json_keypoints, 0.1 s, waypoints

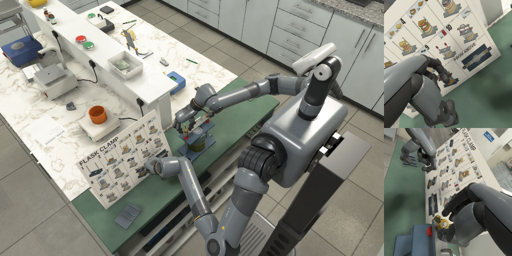R 501 130 1115, 0 1 -100, 49 87 1, 24, tips 16 24 124, 25 65 125, 6 65 124, -14 43 57. L 451 349 1034, 1 1 -100, -100 -2 -1, 19, tips 17 -21 108, 26 -71 109, 6 -44 75, -13 -40 67. Base. Camera -144 700 2180, 46 -44 -78, -69 -72 0
{"right": {"points": [500.6, 129.4, 1235.4, 489.8, 110.7, 1115.3, 511.7, 149.4, 1115.5], "thumb": [15.8, 23.6, 123.9], "index": [25.1, 64.5, 124.6], "middle": [5.6, 64.7, 123.8], "ring": [-13.5, 42.6, 56.8]}, "left": {"points": [450.0, 348.5, 1154.0, 431.3, 348.8, 1033.8, 470.7, 349.5, 1034.1], "thumb": [16.9, -21.4, 107.8], "index": [26.2, -70.9, 108.8], "middle": [5.6, -43.8, 74.9], "ring": [-13.1, -39.9, 66.5]}, "base": [0.0, 0.0, 0.000]}

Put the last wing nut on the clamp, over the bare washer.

{"right": {"points": [512.1, 137.8, 1234.8, 482.0, 106.5, 1114.3, 544.5, 170.7, 1115.4], "thumb": [16.9, -4.8, 121.4], "index": [27.6, 88.0, 124.7], "middle": [5.6, 88.6, 124.0], "ring": [-13.3, 40.1, 65.4]}, "left": {"points": [450.3, 349.9, 1153.8, 431.6, 350.1, 1033.6, 471.0, 350.7, 1033.9], "thumb": [16.8, -21.2, 107.8], "index": [26.5, -70.5, 108.7], "middle": [5.6, -43.9, 74.3], "ring": [-13.3, -40.1, 66.1]}, "base": [0.0, -0.1, 0.000]}
